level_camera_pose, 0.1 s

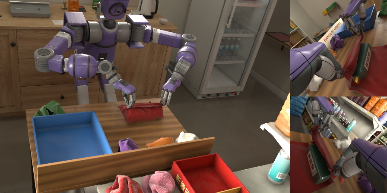R 54 823 1260, 23 97 -10, 89 -25 -37, 0, tips 14 37 125, 20 49 125, 4 48 126, -12 47 122. L 226 824 1322, -12 97 -23, 44 26 86, 0, tips 14 -39 125, 19 -50 125, 5 -48 126, -12 -46 122. Base. Camera 927, 8 52 85, 99 -16 0
R514706565523597490589475463000t500500500i500500500m500500500r500500500 L556706580488597477544526586000t500500500i500500500m500500500r500500500 B500500500

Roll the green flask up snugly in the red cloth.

R512708568526596489589472463000t502522492i499487495m500493496 L555708584487596475544528585000t503479492i500512495m500506496r500499500
